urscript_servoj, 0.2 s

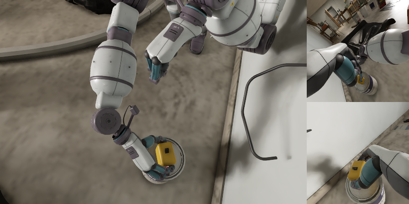R joints 96 1 -37 25 95 -58 -30, 936 112 256, -43 66 -62, 84 54 -2, 74, tips 21 10 153, 29 104 155, 5 105 155. L joints 73 13 -32 117 10 -90 16, 790 0 481, 13 4 -99, -93 36 -11, 0, tips 30 -54 100, 26 -60 154, 8 -55 93. Torso joints 54. Camera 1100 56 885, -49 -9 -87, -35 93 10
servoj([1.6816, 0.0105, -0.6384, 0.4379, 1.6565, -1.0174, -0.5250]) # right
rq_move(96) # right
set_thumb([0.021, 0.010, 0.153]) # right
set_index([0.029, 0.104, 0.155]) # right
set_middle([0.005, 0.105, 0.155]) # right
servoj([1.2728, 0.2243, -0.5570, 2.0343, 0.1758, -1.5638, 0.2815]) # left
rq_move(255) # left
set_thumb([0.030, -0.054, 0.100]) # left
set_index([0.026, -0.060, 0.154]) # left
set_middle([0.008, -0.055, 0.093]) # left
set_torso([0.054])

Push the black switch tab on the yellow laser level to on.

servoj([1.6829, 0.0095, -0.6385, 0.4347, 1.6564, -1.0184, -0.5250]) # right
rq_move(127) # right
set_thumb([0.022, 0.016, 0.153]) # right
set_index([0.029, 0.101, 0.155]) # right
set_middle([0.005, 0.102, 0.155]) # right
set_thumb([0.030, -0.055, 0.100]) # left
